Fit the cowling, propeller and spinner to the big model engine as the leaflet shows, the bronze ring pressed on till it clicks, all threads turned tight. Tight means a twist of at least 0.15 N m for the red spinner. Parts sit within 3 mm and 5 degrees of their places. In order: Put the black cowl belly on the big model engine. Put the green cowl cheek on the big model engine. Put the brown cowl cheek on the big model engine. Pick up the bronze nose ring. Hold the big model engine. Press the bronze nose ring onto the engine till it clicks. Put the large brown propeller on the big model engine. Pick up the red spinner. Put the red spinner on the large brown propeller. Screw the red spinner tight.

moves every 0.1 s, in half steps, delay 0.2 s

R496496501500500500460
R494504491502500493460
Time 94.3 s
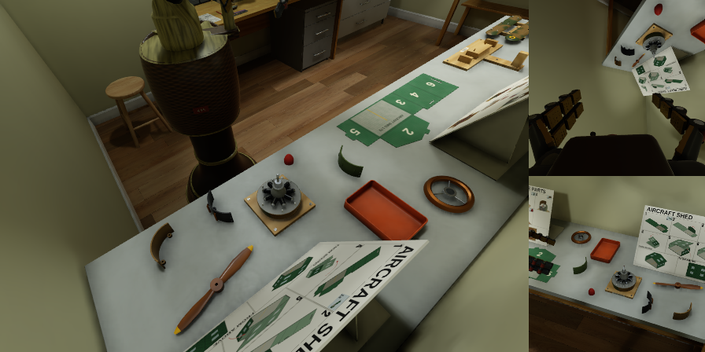C550 R487548423458550424589507455132e442441494

R487516475508502483460
R477532452516504469500
R467546432523506456460
R462554419530508449460
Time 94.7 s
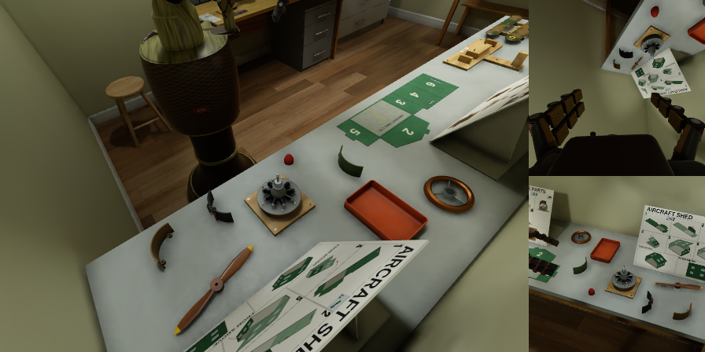C550 R486551420461555426589502454125e440441494

R461558415533510446460
R462558413533512446460
R462560411531514446460
R463560408530518449460
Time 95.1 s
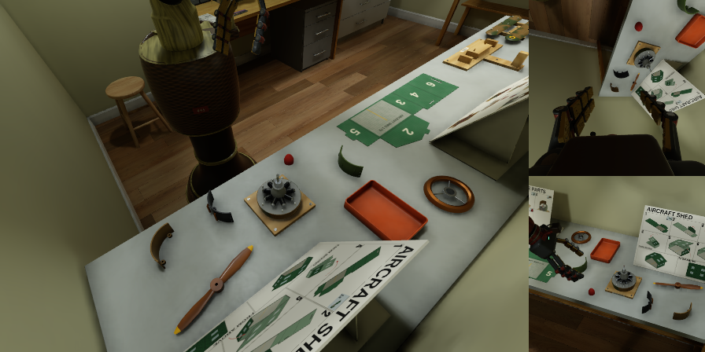C550 R479563404479580443583483447090e430439491

R463560408527522453460
R465560408522526459465
R464564406517536464500
R463568402513546470500
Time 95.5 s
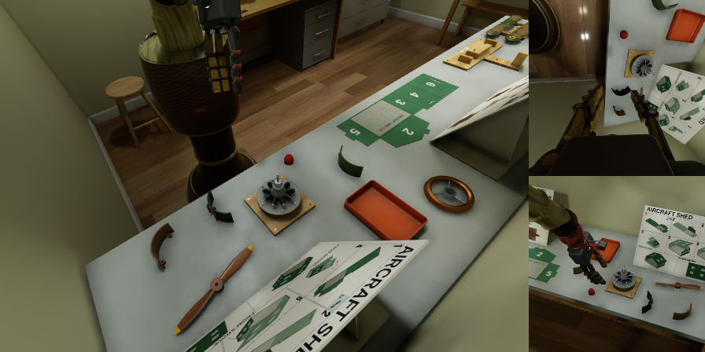C550 R473575388500592461569472433058e430440480

R463572402507554473500
R465574402506558476500
R465572402509558473500
R466568404516556469500
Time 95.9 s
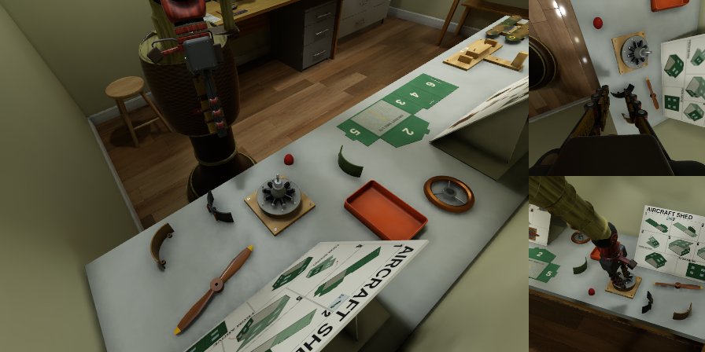C550 R466591366511594469534467412032e433447458

R465560410520550466500
R468552421522542467500
R474542434521534471500
R482538447518528476500
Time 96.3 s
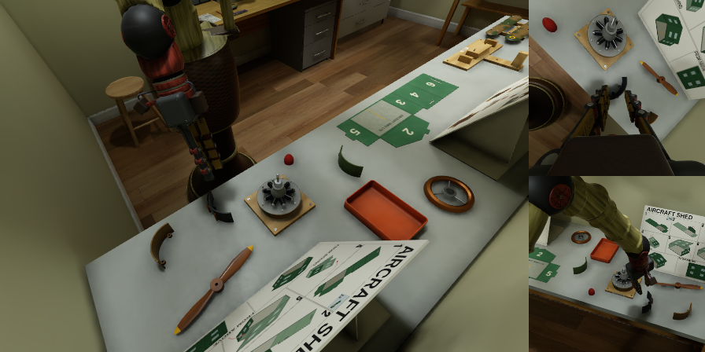C550 R460604347520595476493477403032e431459437

R490534461514520482500
R496530476510514489500
R501520487
R503512495499502498500
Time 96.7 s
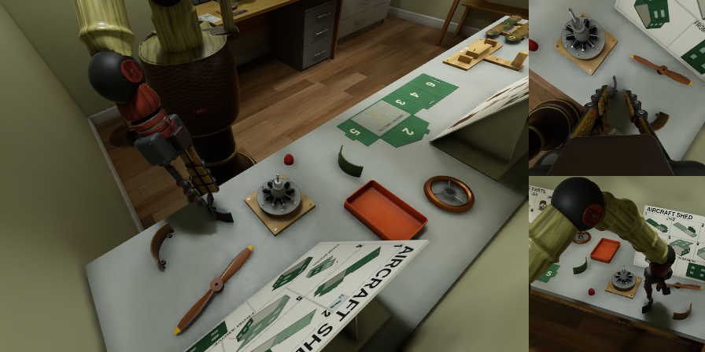C550 R457612337530594484474492404032e427470423

R502506501
R501500502
hold
hold
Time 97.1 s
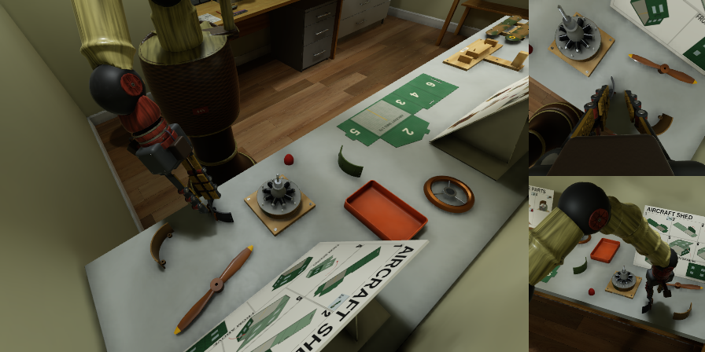C550 R458615336531594484472493404032e426473420

hold
hold
R499494504
hold
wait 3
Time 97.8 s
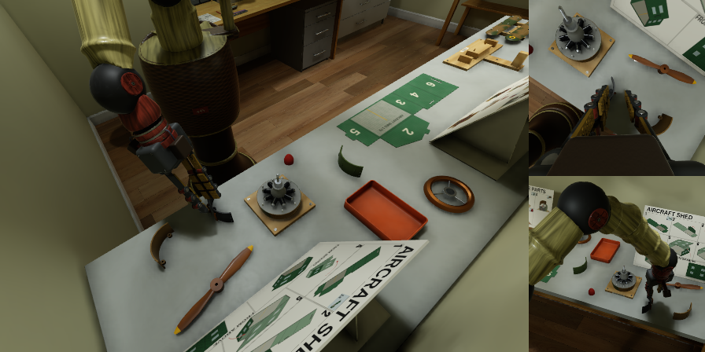C550 R458615336531594484472493404032e426473420

R509514504502502499500
R521534507
R526550505
R522548498500502500468
R516540498
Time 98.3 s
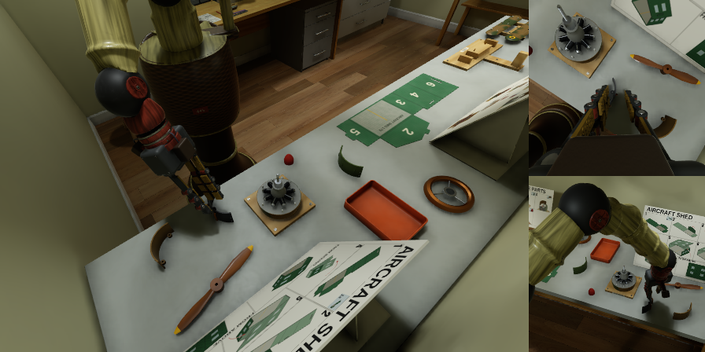C550 R460618337531594485471494404032e428475418

R510526497
R504512499
hold
hold
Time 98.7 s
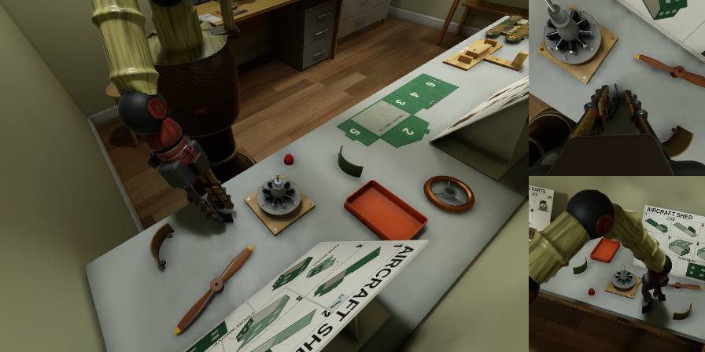C550 R463627336530594485470494405031e430481414

hold
hold
R499474504498502501500
R501450504499506502500
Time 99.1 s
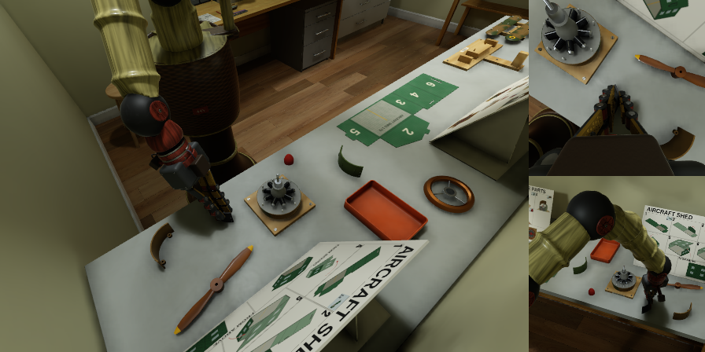C550 R464627336531594484470494405008e431482414

R506436509497526505500
R512444513496546509500
R519458518496554507500
R526466518495552505500
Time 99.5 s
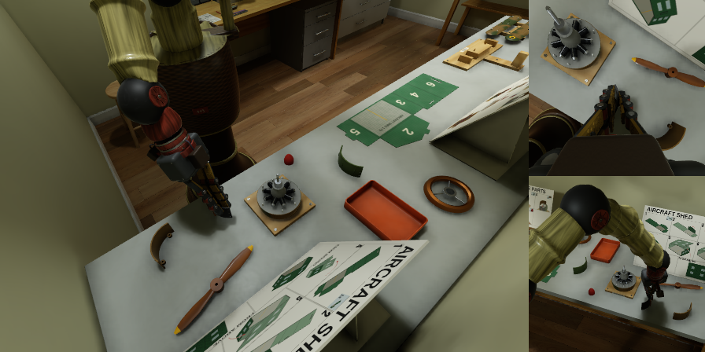C550 R464620336528594482464493407007e431476418

R529474521498554499500
R536470526500560492500
R544466532505564486500
R552464538507566481500
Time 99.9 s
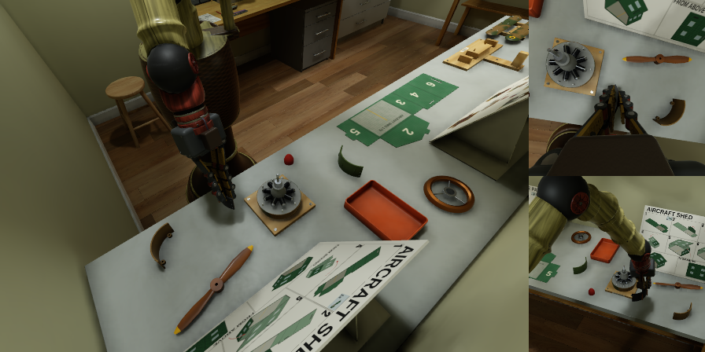C550 R468614339516595472437488423007e438468426

R554468539509566479500
R549474536508566483500
R539482531508564490500
R530486525506560498500
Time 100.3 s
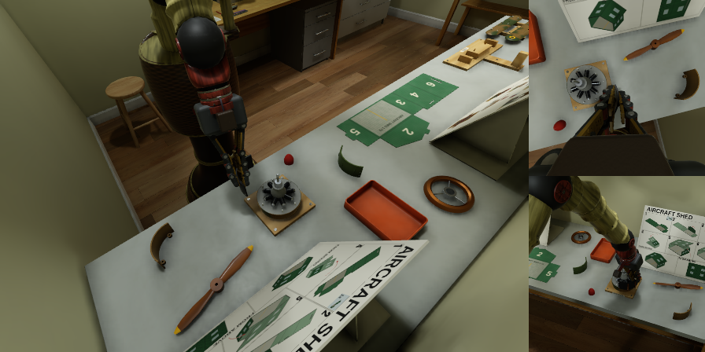C550 R479608347511594468407498462007e444463433

R520492521505558505500
R513498517501558510500
R508508514498558515500
R505520511497544513500
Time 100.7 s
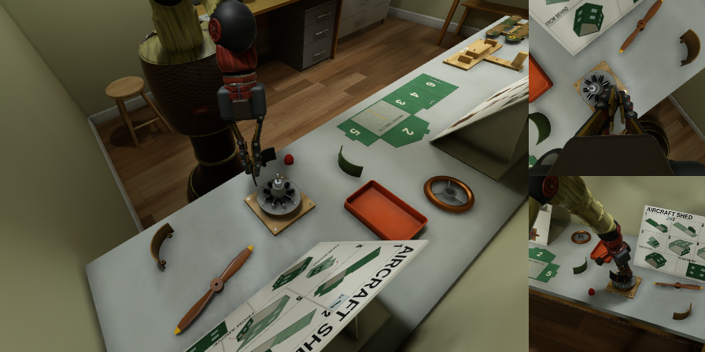C550 R485605352500595469400501503007e450463437

R504528507498526507500
R497530505499512502500
R497520503
R497508503
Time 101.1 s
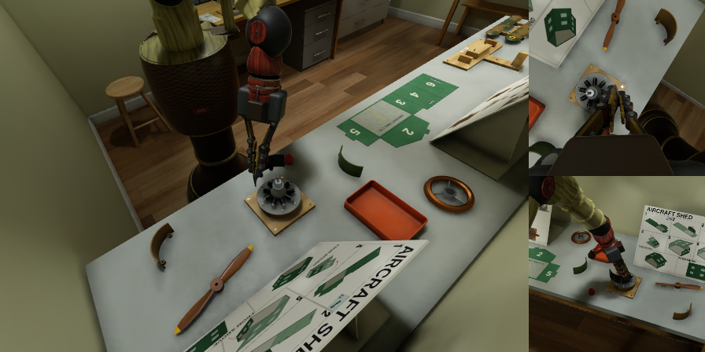C550 R487609354482594471406493533007e458468436

hold
hold
hold
hold
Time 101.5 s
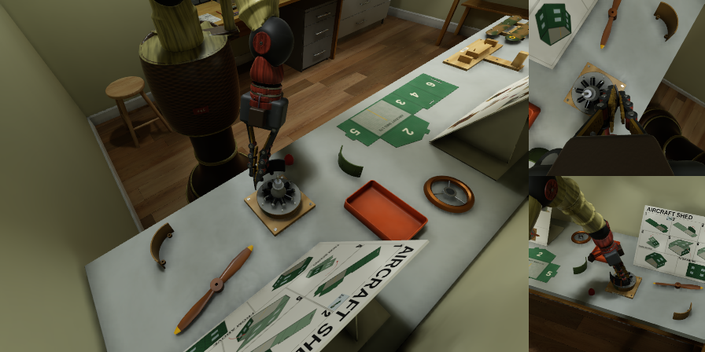C550 R487612354481594470407492535007e459470435

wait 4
R498498499
R498500494
R498504492501500502500
R500504492
R500504492
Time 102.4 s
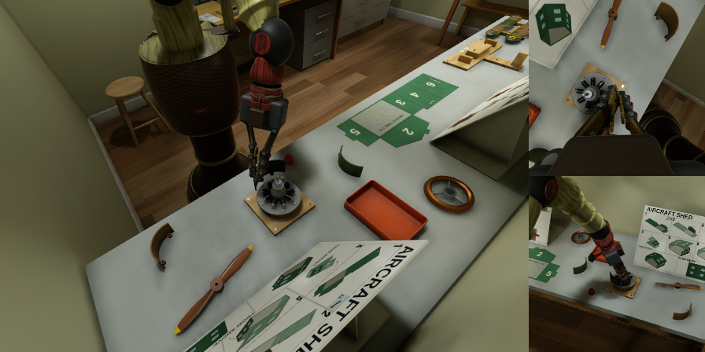C550 R487613353481594471407492535007e460471434

R498504494500502500500
R498506499
R498506501500500500500
R498506501
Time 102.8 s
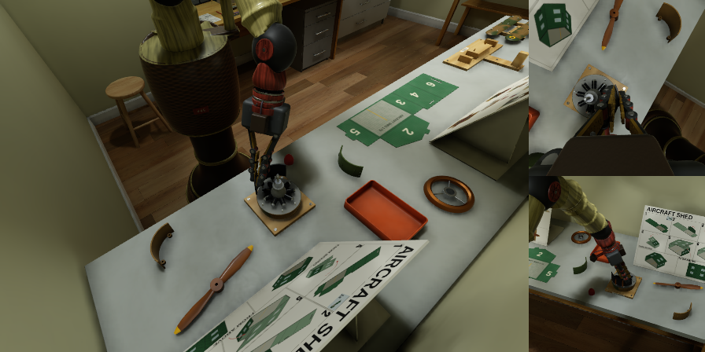C550 R488614351480594471407491535007e460473433

R498508501
R497508503
R497508503
R499504502
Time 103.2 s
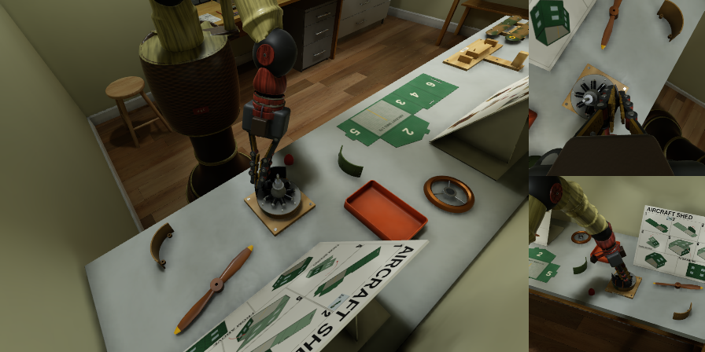C550 R487616351480594471407491535007e461474432

R498502501
hold
hold
R496500501500500500517
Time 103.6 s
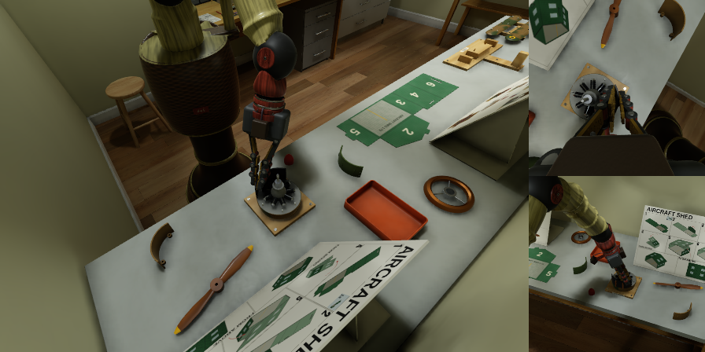C550 R487617351480594471407491535007e461475431

hold
hold
hold
hold
R499494502
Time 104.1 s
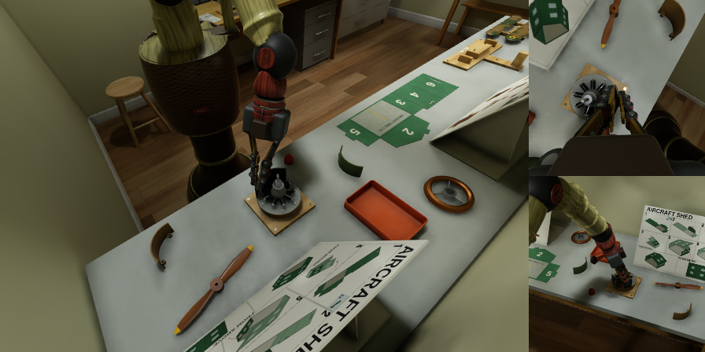C550 R487618351480594471407491535009e461475431

hold
hold
hold
hold
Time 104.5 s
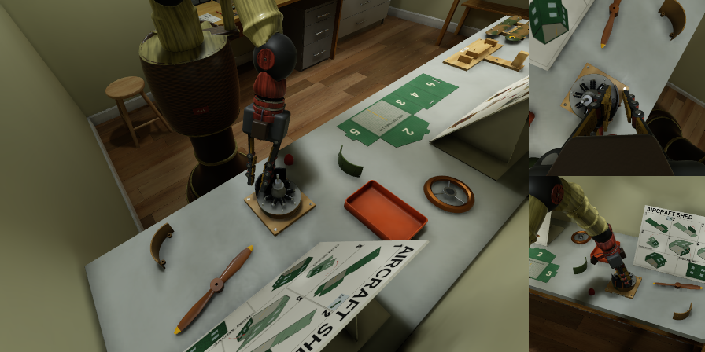C550 R487618351480594471407491535024e461475431

hold
R496496501
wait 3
R497470503
R501444504499500498508
R516426512499498488500
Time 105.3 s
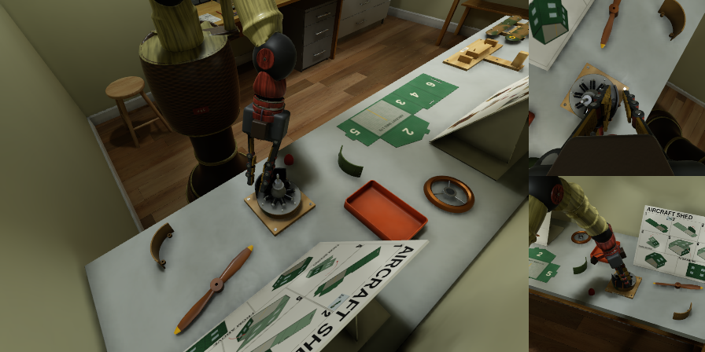C550 R487618351480594471407491535024e461475431

R536432527500494475500
R564446545502490460500
R588462557502484452500
R603486559500474461500
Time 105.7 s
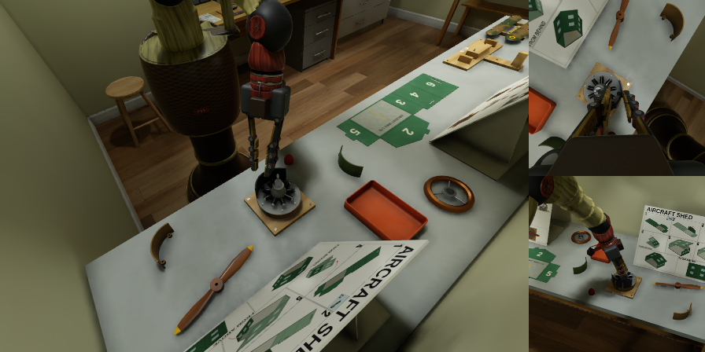C550 R492605354491595470406501533027e457467437

R613508557498464476500
R619526557493454498500
R621530558489446513500
R613526559486444525500
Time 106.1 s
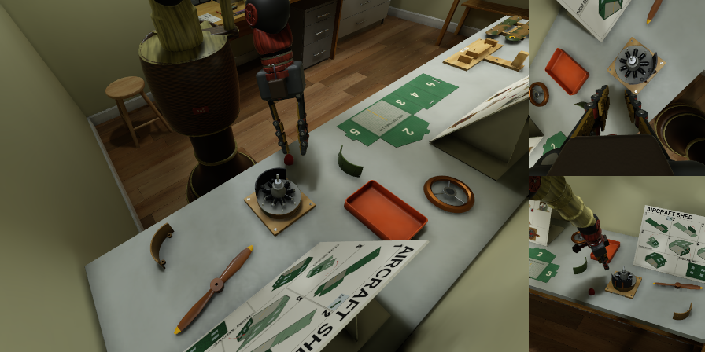C550 R513604366518594471404523515032e456461444

R600520556484448527500
R581516548484456525500
R568516538487464522500
R550520524492474517500
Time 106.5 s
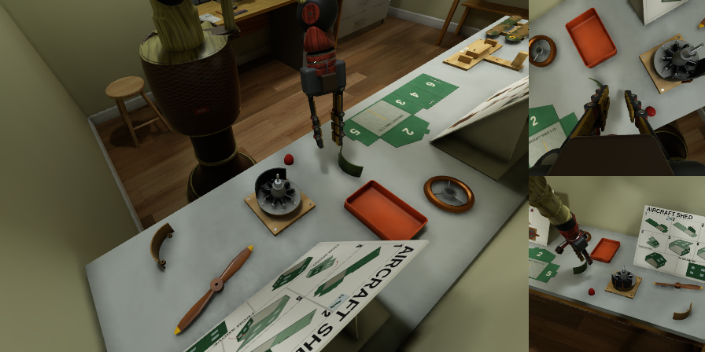C550 R535609377513594468403505477032e470467448

R534524512495482512500
R518522504498490507500
R506514498
R499504498499498498500
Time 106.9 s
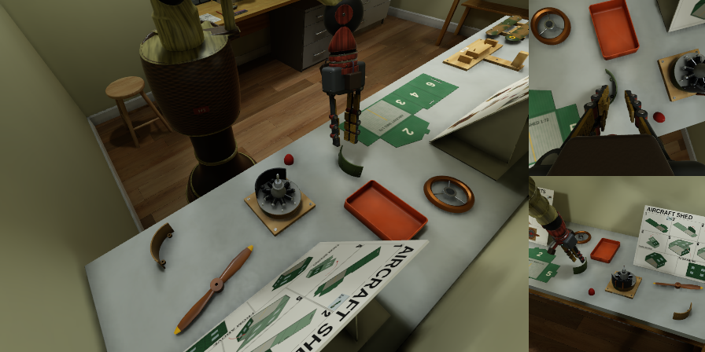C550 R545614381508593464408493461032e480473450

R496498501
hold
hold
hold
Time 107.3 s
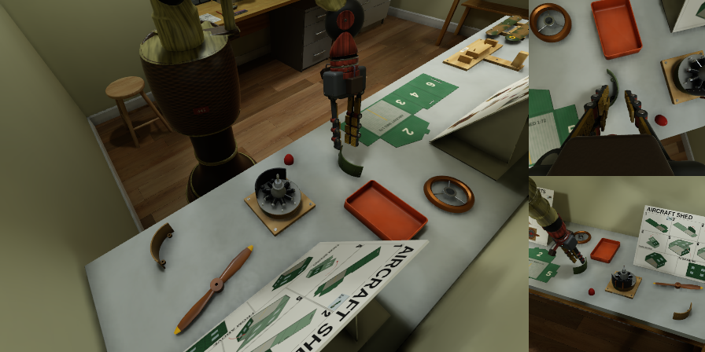C550 R545616380508593464409493460032e481475450

R500516492
R500534484
R499548480
R501542481498500501468
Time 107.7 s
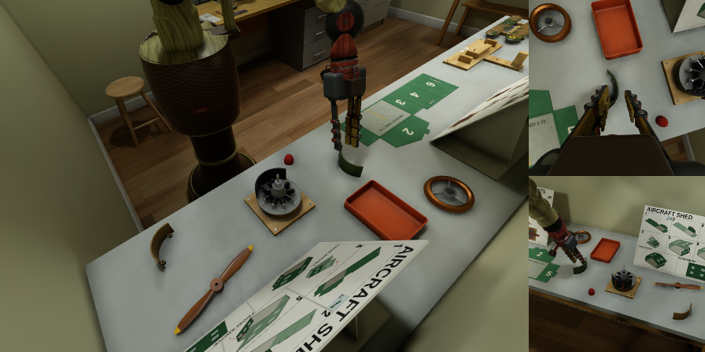C550 R545618379508593464409493460032e482476449

R501532487
R500522494
R498510499
hold
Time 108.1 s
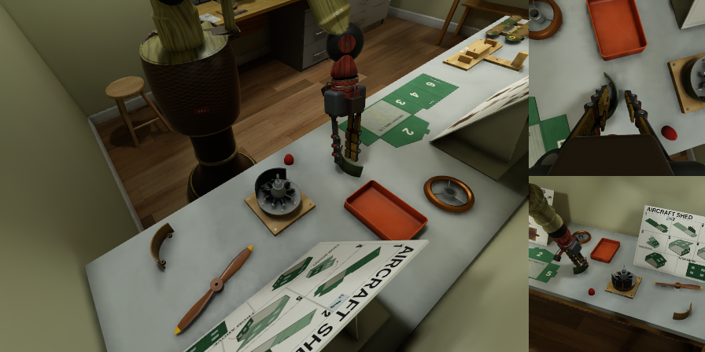C550 R546627376508593464409492460032e485483445

hold
hold
hold
hold
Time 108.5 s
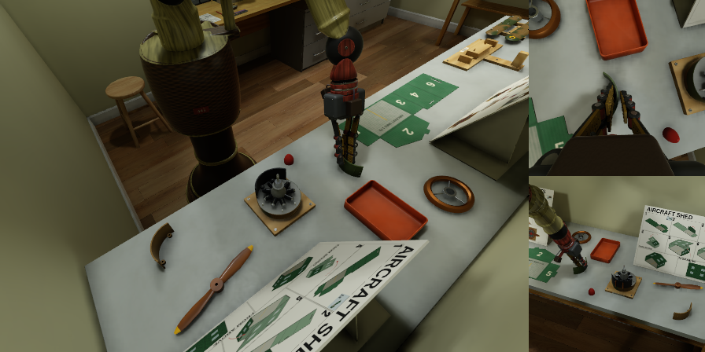C550 R546628375508593464409492460009e485484444

R496470499
R488442495502498499500
R469414477503494495500
R442414460505488495500
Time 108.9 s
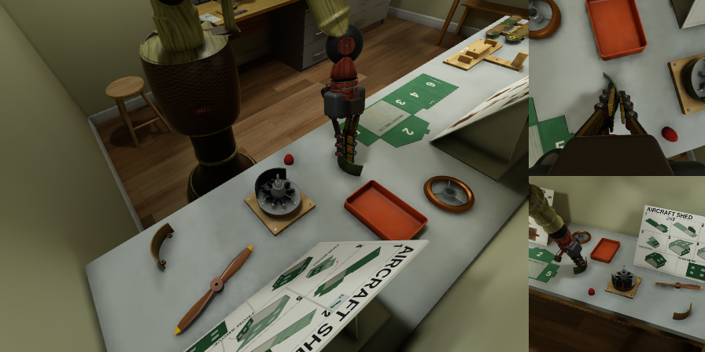C550 R546625375508593464409492460007e485483445

R419416439506482492500
R408422429506478492500
R405424426505474497500
R406426428502468499500
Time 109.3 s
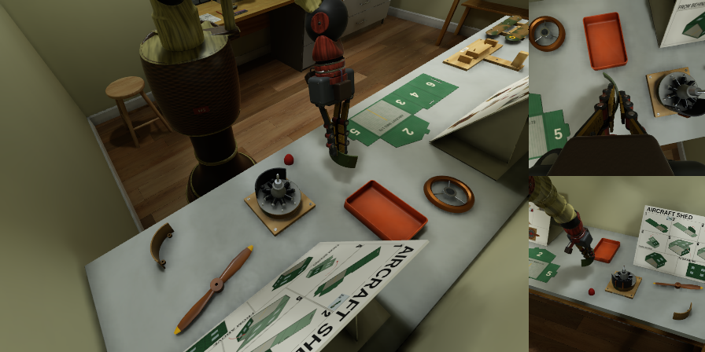C550 R534609366515594468413498451007e473472444

R404434427499460504500
R397450424495454505500
R396466420493450506500
R396482420493450504500
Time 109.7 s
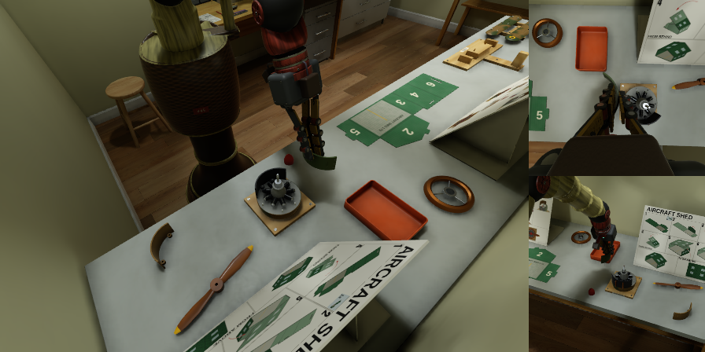C550 R516596351522594474427499432007e457464439

R409512431493456504500
R425540446495464503500
R452564467495476503500
R472570481496486501500
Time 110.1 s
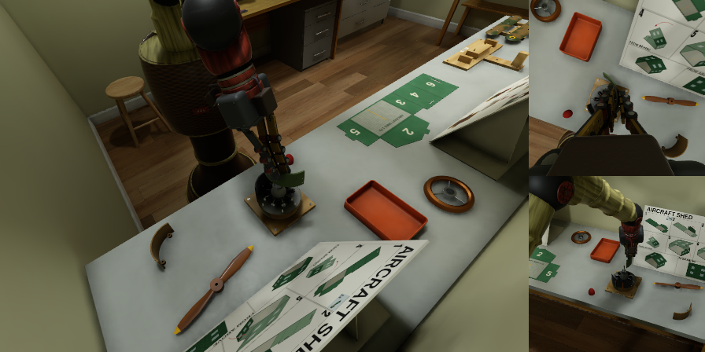C550 R497595336528594479452495412007e446466430

R486564495
R494548500
R497530503498500501500
R497518503
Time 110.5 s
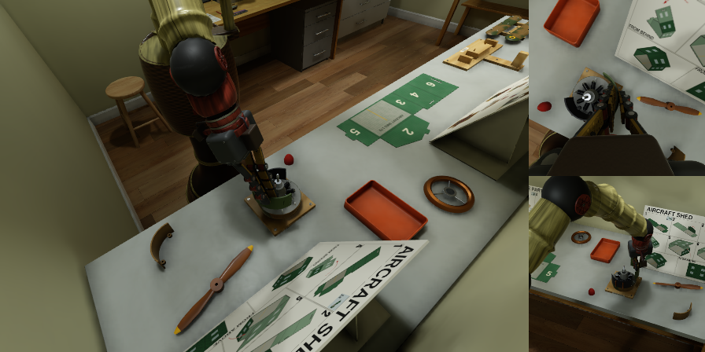C550 R493608332530594481460494408007e444474422

R497506503
hold
hold
hold
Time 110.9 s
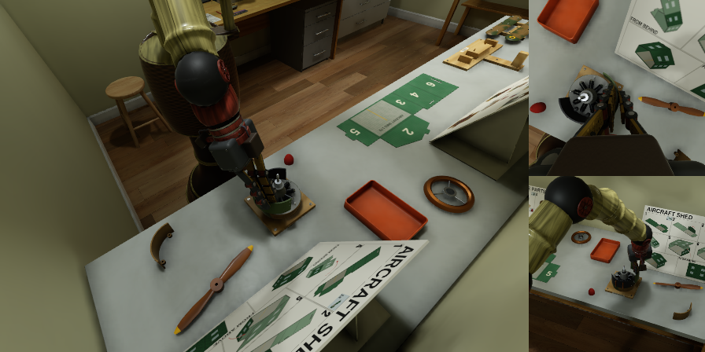C550 R492613332529594480460493409007e445477420

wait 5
R499496502
R500500506499500498500
R503502510499502498500
R503504512499502498500
R503502512499502498500
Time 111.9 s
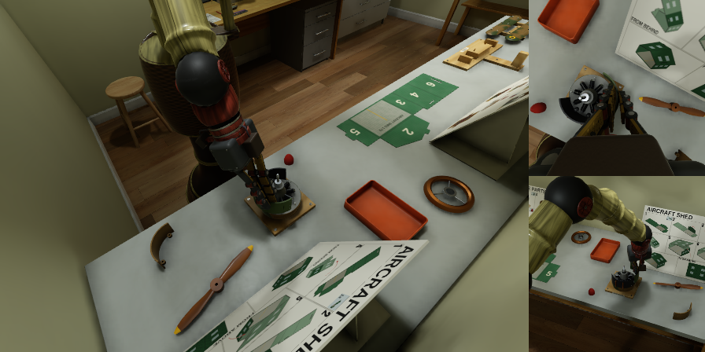C550 R493613333530593480460493409007e445477420

R503504510
R502504508499500498500
R499506504499500498500
R497508503
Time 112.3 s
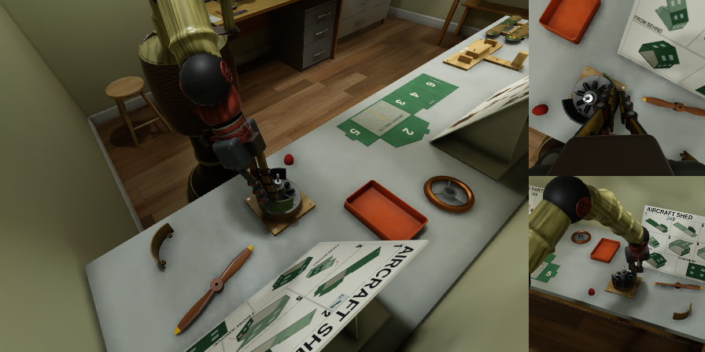C550 R494614334530593479459493409007e445477421

R496508501
R499508502
R499508502
R499506502
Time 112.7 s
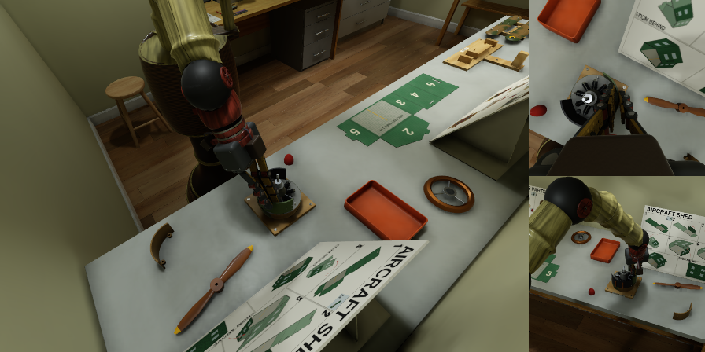C550 R494616335531593479459493409007e446478420

R496502501
hold
hold
R499500502500500500517
R499498502
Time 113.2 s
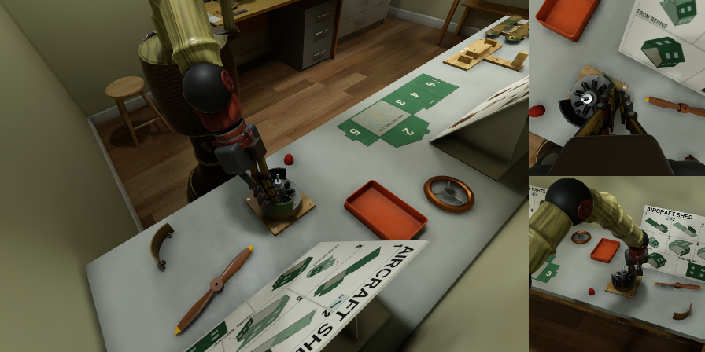C550 R494618335531593479459493409007e446479420

hold
hold
hold
hold
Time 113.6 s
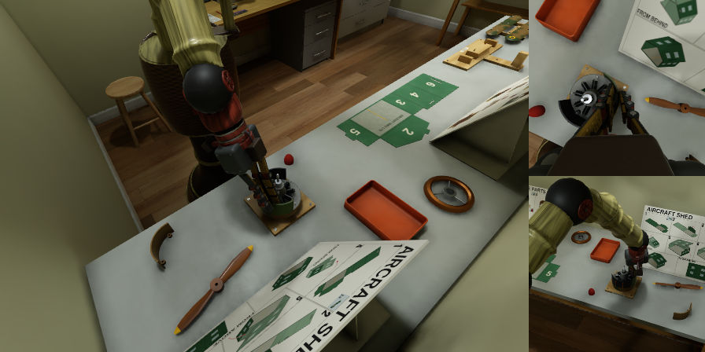C550 R494618335531593479459494409011e446479420

hold
R496496501
hold
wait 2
R499474502
